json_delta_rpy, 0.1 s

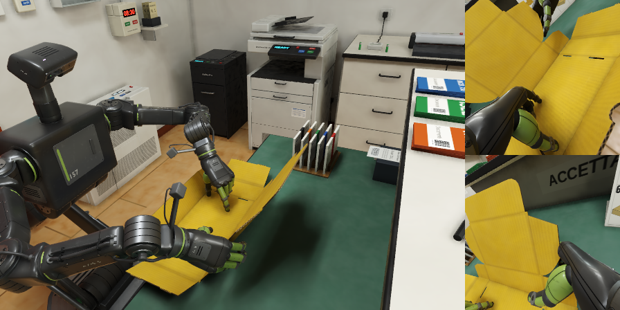R 661 -126 897, -9 80 -60, 98 -5 -21, 71, tips 15 4 124, 21 90 125, 4 90 125, -12 90 122, -27 89 109. L 533 84 816, 0 0 -100, -88 47 0, 56, tips 15 1 125, 15 -96 126, 6 -43 71, -10 -41 62, -21 -40 56. Base. Camera 920 -614 1460, -36 77 -52, 92 40 -5

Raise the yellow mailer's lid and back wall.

{"right": {"position": {"x": -0.1, "y": -5.0, "z": -5.5}, "rotation": {"roll": -3.7, "pitch": 0.5, "yaw": 1.4}}, "left": {"grip": 0.60}}
